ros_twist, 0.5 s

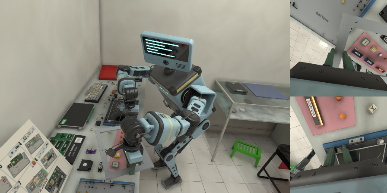R 478 106 28, 0 0 -100, 88 -47 0, 23. L 636 508 114, -1 1 -100, -9 -100 -1, 26. Base. Camera 862 983 742, -42 -77 -48, -89 44 9

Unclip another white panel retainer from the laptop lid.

right_twist: {linear: {x: -0.001, y: 0.001, z: -0.002}, angular: {x: 0.00, y: 0.00, z: 0.00}}
right_gripper: {position: 0.000}
left_twist: {linear: {x: 0.000, y: 0.000, z: 0.000}, angular: {x: 0.00, y: 0.00, z: 0.00}}
left_gripper: {position: 0.000}
cmd_vel: {linear: {x: 0.000, y: 0.000}, angular: {z: 0.000}}
